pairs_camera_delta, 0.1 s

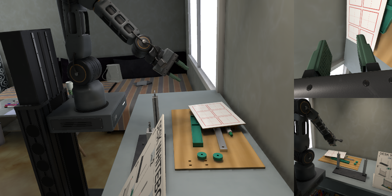R 136 -98 869, 83 54 12, -55 83 8, 44. Base. Camera 446, -9 -94 -33

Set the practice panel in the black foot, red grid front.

position x=+20 y=-1 z=+41 rotation rx=+6.3 ry=-1.9 rz=-6.7 | base forward=+0 left=+0 turn_left=+0.0
